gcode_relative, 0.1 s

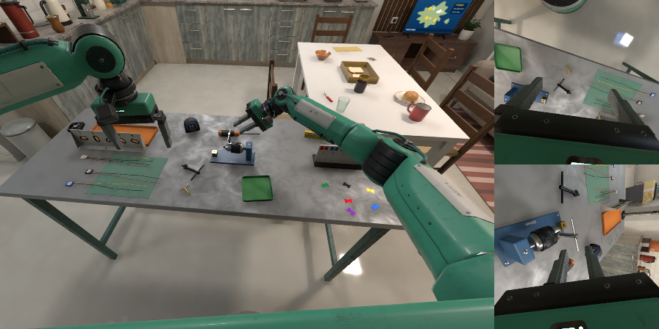R 787 -10 159, 11 79 -60, 9 60 80, 28. L 531 229 317, 0 0 -100, 0 100 0, 110. Camera 136 -4 659, 67 -4 -74, -5 -100 0

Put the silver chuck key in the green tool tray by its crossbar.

T1 G91 G1 X1.5 Y5.3 Z-4.4
T2 G91 G1 X0.1 Y-0.3 Z0.0
